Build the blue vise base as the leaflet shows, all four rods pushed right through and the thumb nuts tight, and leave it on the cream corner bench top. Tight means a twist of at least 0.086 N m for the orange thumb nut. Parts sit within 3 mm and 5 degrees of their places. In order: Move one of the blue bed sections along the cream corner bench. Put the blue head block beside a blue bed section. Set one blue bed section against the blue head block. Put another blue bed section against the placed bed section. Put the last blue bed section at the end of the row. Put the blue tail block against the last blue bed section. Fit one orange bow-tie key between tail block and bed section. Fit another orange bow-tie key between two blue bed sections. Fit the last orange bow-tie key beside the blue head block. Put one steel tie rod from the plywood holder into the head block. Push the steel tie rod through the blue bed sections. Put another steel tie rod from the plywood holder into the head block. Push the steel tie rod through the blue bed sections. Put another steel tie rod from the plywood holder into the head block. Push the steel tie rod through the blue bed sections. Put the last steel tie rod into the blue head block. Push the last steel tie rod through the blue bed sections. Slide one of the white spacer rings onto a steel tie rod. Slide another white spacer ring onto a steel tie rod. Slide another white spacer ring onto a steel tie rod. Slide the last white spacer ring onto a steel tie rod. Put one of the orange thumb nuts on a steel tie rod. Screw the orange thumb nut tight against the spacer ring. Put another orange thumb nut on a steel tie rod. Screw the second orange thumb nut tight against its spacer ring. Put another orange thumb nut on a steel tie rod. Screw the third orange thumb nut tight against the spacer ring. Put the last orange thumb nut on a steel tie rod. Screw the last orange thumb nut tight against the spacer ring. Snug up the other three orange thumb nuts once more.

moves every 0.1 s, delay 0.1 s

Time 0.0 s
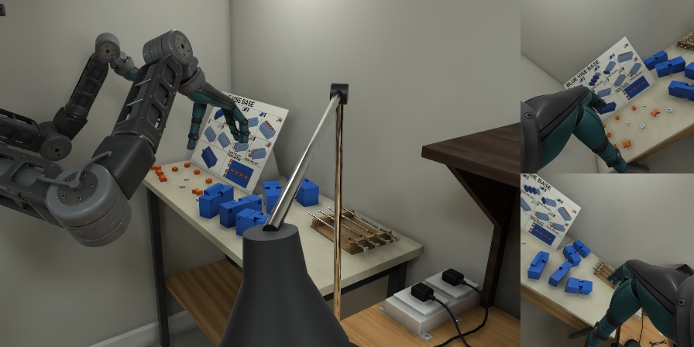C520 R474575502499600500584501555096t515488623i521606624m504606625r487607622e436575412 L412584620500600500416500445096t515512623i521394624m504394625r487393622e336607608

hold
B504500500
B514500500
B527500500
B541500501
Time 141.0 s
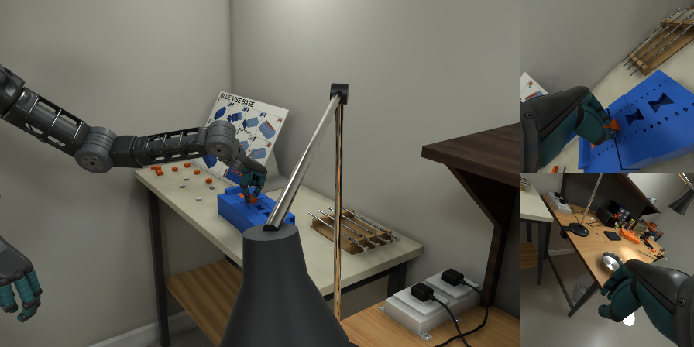C520 R402620413502600504590500456018t515530624i523563626m506563626r490541566e314589357 L493632556490598518420503441000t516464624i517445626m506455563r490457555e390598556

L498500502
L498501502
L498501502501501500500
L498501502
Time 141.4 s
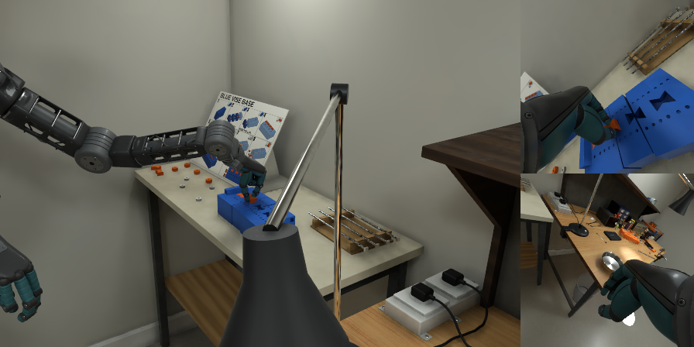C520 R402620413502600504590500456018t515530624i523563626m506563626r490541566e314589357 L493632557491598518419503442000t517464624i517445626m506455563r490457555e389598557

L498501502500501500500
L499501501
hold
hold
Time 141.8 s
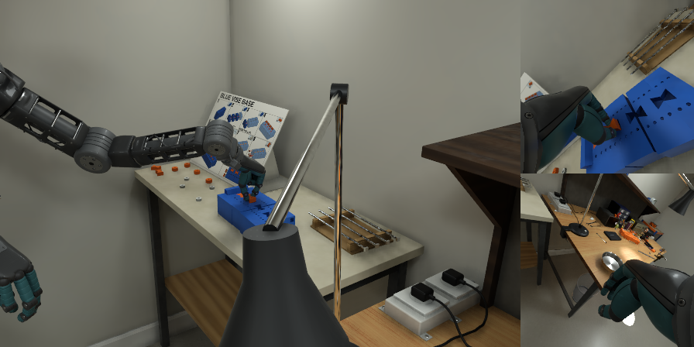C520 R402620413502600504590500456018t515530624i523563626m506563626r490541566e314589357 L492632558491598518418503443000t517464624i517445626m506455563r490457555e389598557

hold
L500499500
L500498500501500500500
L500498499506502499500
L501498498512503499500
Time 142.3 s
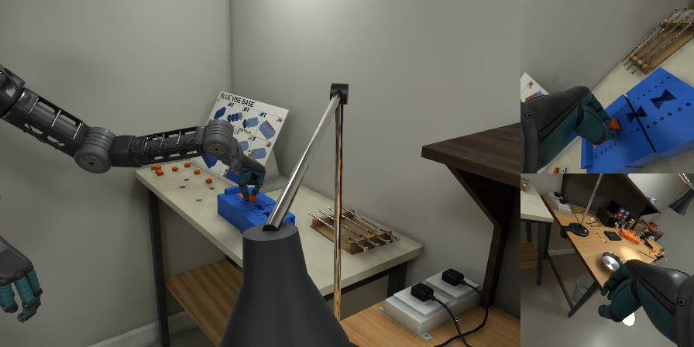C520 R402620413502600504590500456018t515530624i523563626m506563626r490541566e314589357 L492632557491598518418503443000t517464624i517445626m506455563r490457555e389598557

L501499498515504499500
L501500498514504499500
L500500499509503499500
L500500500
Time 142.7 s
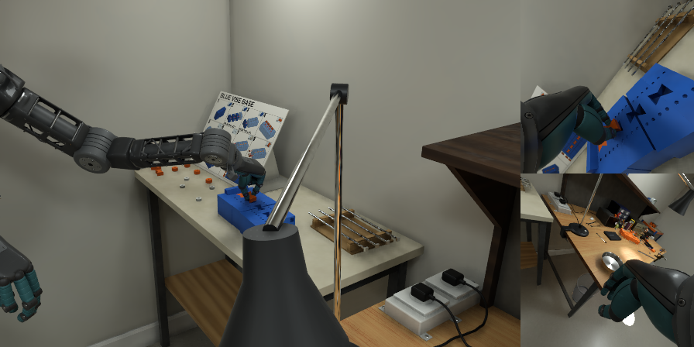C520 R402620413502600504590500456018t515530624i523563626m506563626r490541566e315589357 L493632557494592539415516450000t518464624i517445626m506455563r490457555e389599557

hold
hold
hold
L500501500498501499500
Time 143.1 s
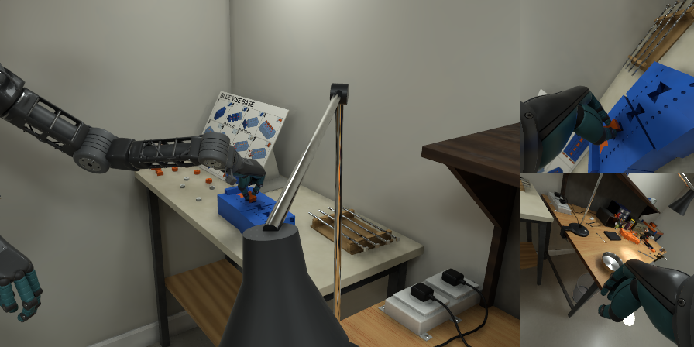C520 R402620413502600504590500456018t515530624i523563626m506563626r490541566e315589357 L493631558495592540415517450000t518464624i517445626m506455563r490457555e388599557

L500501500496502498500
L500501501495503498500
L500501501495503498500
L499501500497502498500
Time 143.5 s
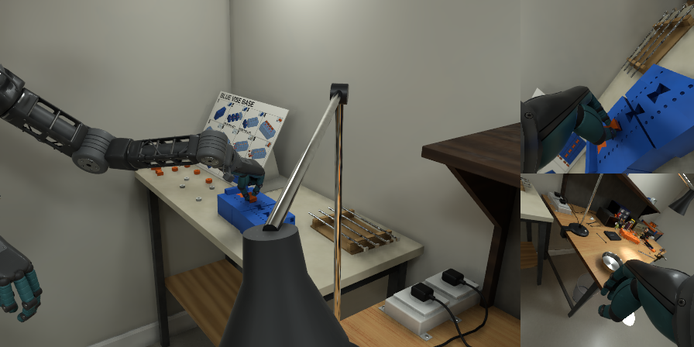C520 R402620413502600504590500456018t515530624i523563626m506563626r490541566e314589357 L493632557498594535414516452000t518464624i517445626m506455563r490457555e387600559

hold
L499501498
Lt502477491
hold
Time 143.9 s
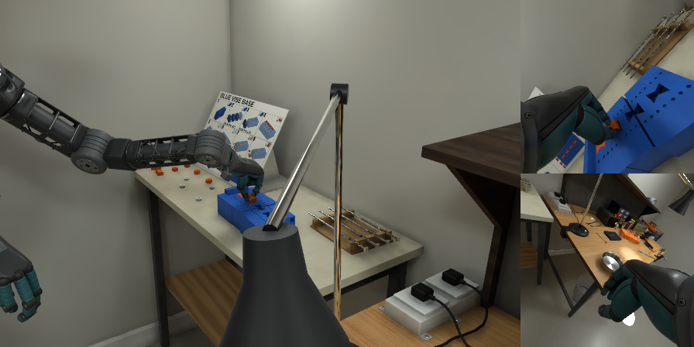C520 R402620413502600504590500456018t515530624i523563626m506563626r490541566e314589357 L493632557500594533413517453000t517464624i517445626m506455563r490457555e386600560

L499501499500500501500
L500501499498501504500
L502501500495501507500
L502501501494501509500
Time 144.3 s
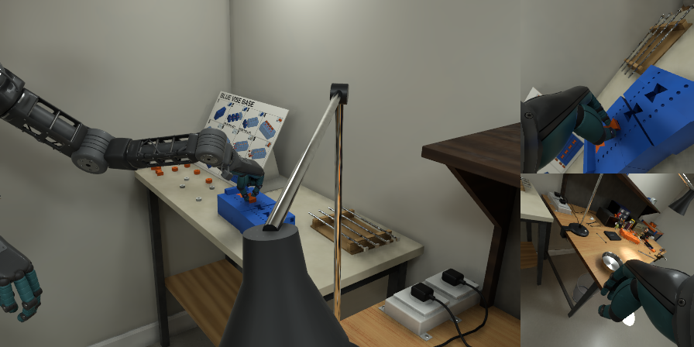C520 R402620413502600504590500456018t515530624i523563626m506563626r490541566e315589357 L493632557497595531413512453000t517464624i517445626m506455563r490457555e386600560

L502501501495500509500
L501501501497500506500
L500501500
hold
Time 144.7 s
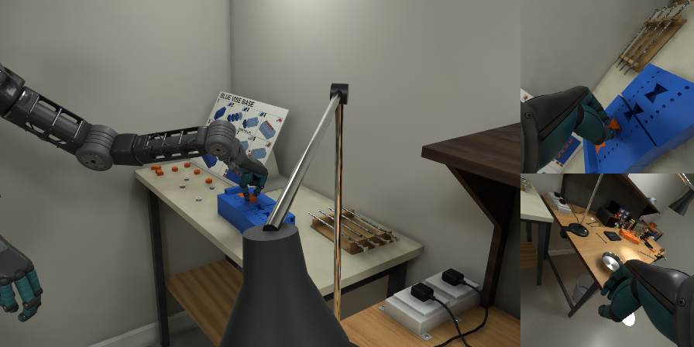C520 R402620413502600504590499456018t515530624i523563626m506563626r490541566e315589357 L493632557487596525412501453000t517464624i517445626m506455563r490457555e390597558

hold
hold
hold
hold
L500501499500499500500
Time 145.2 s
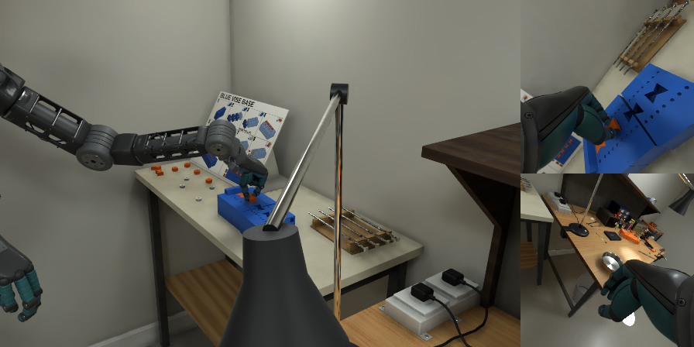C520 R402620413502600504590500456018t515530624i523563626m506563626r490541566e315589357 L493632557487596525412501453000t517464624i517445626m506455563r490457555e390597557

hold
L500502499
L500501501499500499500
L500501501
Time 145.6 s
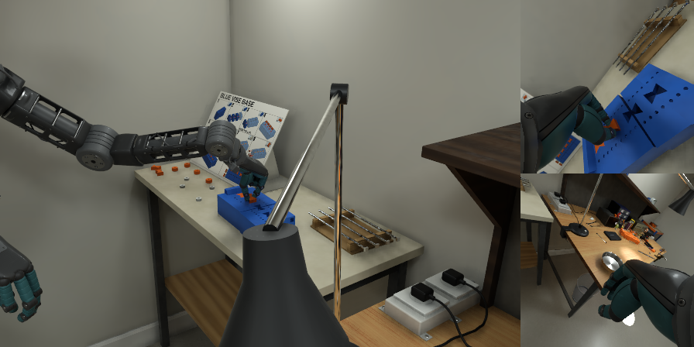C520 R402620413502600504590500456018t515530624i523563626m506563626r490541566e314589357 L493633557487596525412500452000t517464624i517445626m506455563r490457555e390597557

L500501501499500499500
hold
hold
hold
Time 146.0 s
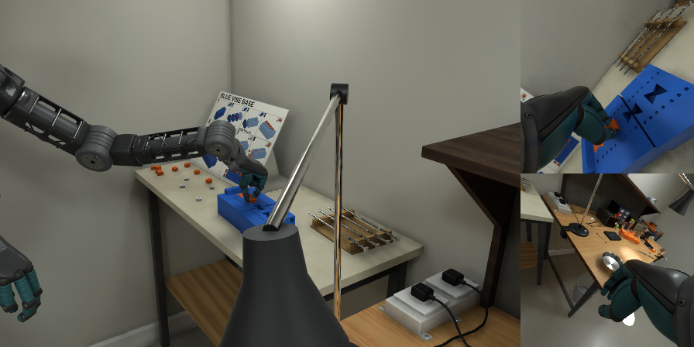C520 R402620413502600504590500456018t515530624i523563626m506563626r490541566e314589357 L493633557488596523412501452000t517464624i517445626m506455563r490457555e390597558

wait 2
L499501501496500497500
L498501502493499494500
L498502503492499494500
L498502503493500496500
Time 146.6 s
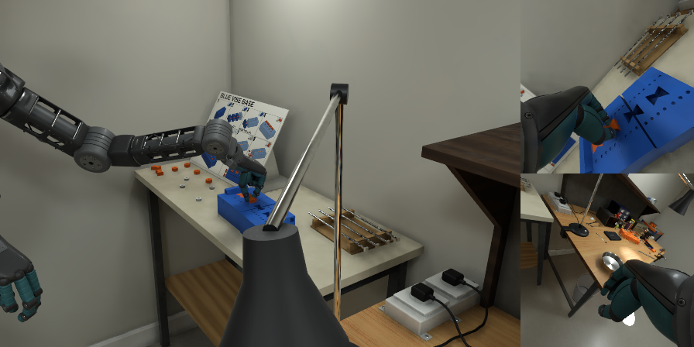C520 R402620413502600504590500456018t515530624i523563626m506563626r490541566e315589357 L493633557493598517413502451000t517464624i517445626m506455563r490457555e388599559

L498502502494500496500
L498503502495500496500
L499503502497500498500
hold
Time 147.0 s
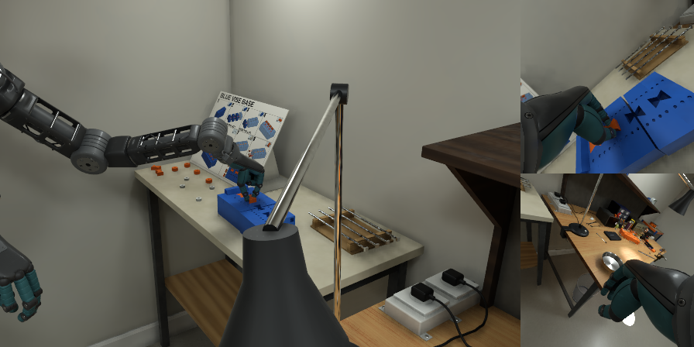C520 R402620413502600504590500456018t515530624i523563626m506563626r490541566e314589357 L493633558499600508413503451000t517464624i517445626m506455563r490457555e384601562

hold
Lt501477491
L500500500
hold
hold
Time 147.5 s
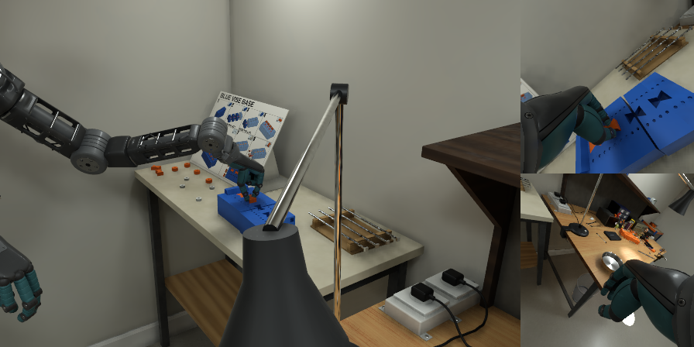C520 R402620413502600504590500456018t515530624i523563626m506563626r490541566e314589357 L493633558498600508413502451000t517464624i517445626m506455563r490457555e384601562

hold
Lt501480493i503520491
Lt500492498i501509497
Lt500501500i500499500
Lt501502500i501497500
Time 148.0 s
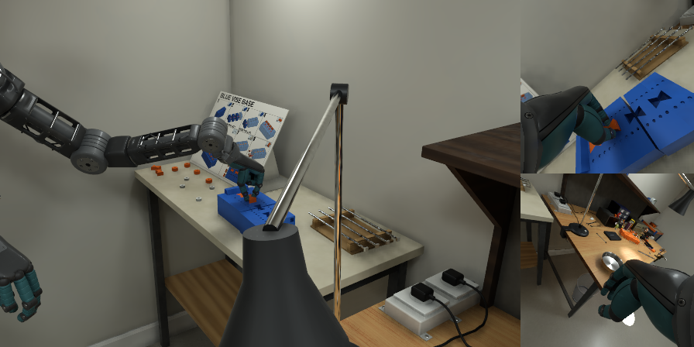C520 R402620413502600504590500456018t515530624i523563626m506563626r490541566e315589357 L493633558498600508413503451001t516465625i516445626m507455563r490457555e384601562

Lt500504500i500495500
Lt499506499i499492499m500502503r500501504
Lt499506500m500502505r500501505
Lt499505500i499497500m500501507r500501505
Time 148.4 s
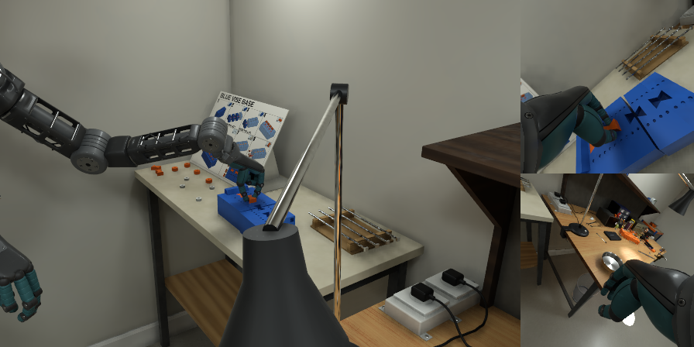C520 R402620413502600504590500456018t515530624i523563626m506563626r490541566e315589357 L493633558498600508413503451007t517469624i516439625m507456564r490457556e384601562

Lt499500500m500500504r500501505
Lt499499500m500500502r500501505
Lt499498500m500500502r500501504
Lt499498500
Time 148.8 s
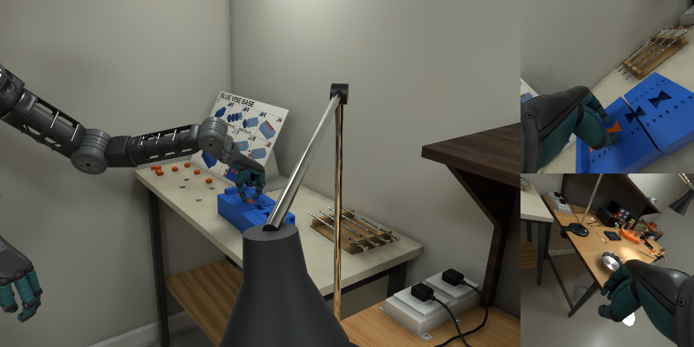C520 R402620413502600504590500456018t515530624i523563626m506563626r490541566e314589357 L493633558498600508413503451010t515472624i516436625m507457570r490459564e384601562

Lm500500502
Lm500500502
Lt500499500
Lm500499502
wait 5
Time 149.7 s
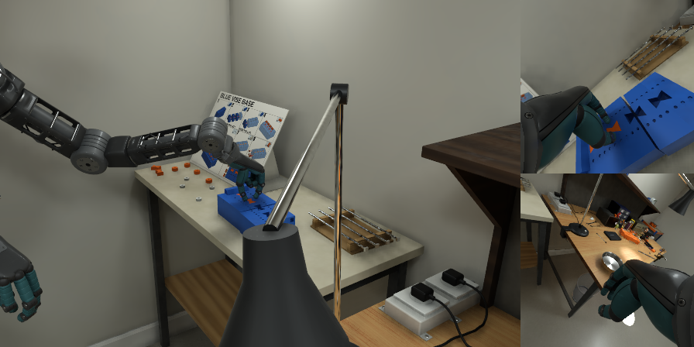C520 R402620413502600504590500456018t515530624i523563626m506563626r490541566e314589357 L493633558498600508413503451008t515470624i516436625m507456574r490460566e384601562

L500500499
Lt501500500
hold
Lt500501500
L499496501t500506500i499495500
L498486503
L490480511
L475486528500501500500
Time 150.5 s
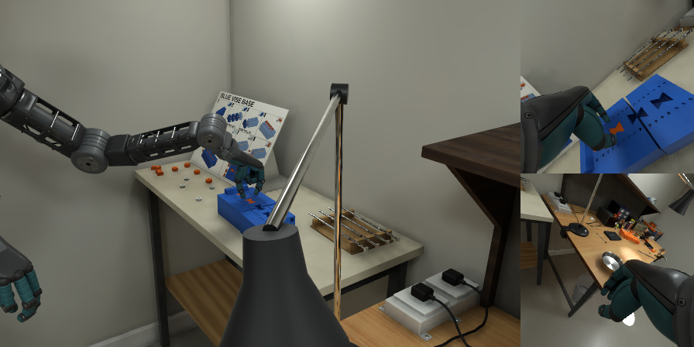C520 R402620413502600504590500456018t515530624i523563626m506563626r490541566e314589357 L492629558499600508413503451016t515475624i515432625m507456574r490460566e384600562

L461495544i500499500
L455500551500501501500
L455500550500501501500
L456500549500501501500
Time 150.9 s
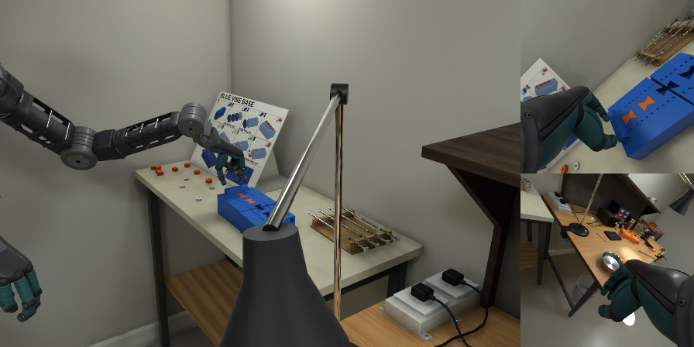C520 R401620413502600504590500456018t515530624i523563626m506563626r490541566e314589357 L476627577498600508412502452017t515475624i515431625m507456574r490460566e371603576

L456500550500501501500
L456500550500501501500
L456500549500501501500
L455500549
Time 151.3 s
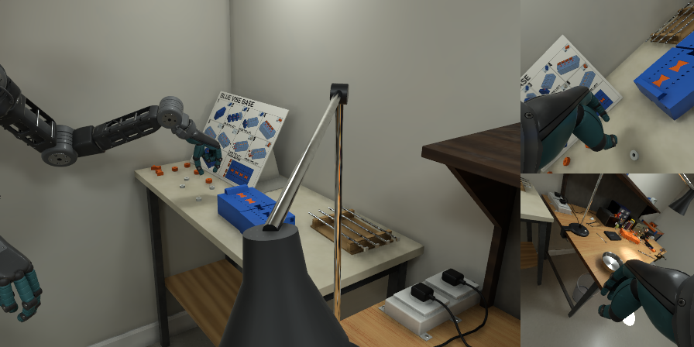C520 R402620413502600504590500456018t515530624i523563626m506563626r490541566e314589357 L457627598498600508411502454017t515475624i515431625m507456574r490460566e351604586

L455500550501501501500
L456501550
L456501550500501501500
L456500550500501501500e468495504
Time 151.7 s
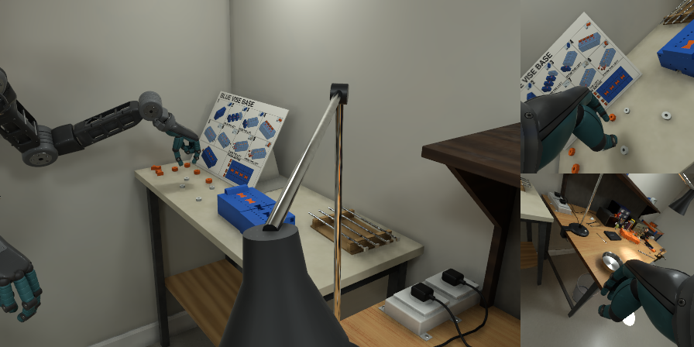C520 R402620413502600504590500456018t515530624i523563626m506563626r490541566e314589357 L438627620497600509411501455017t515475624i515431625m507456574r490460566e334605589

L456501549e470493504
L456503549500501501500
L459510546500501501500
L463524541501501501500
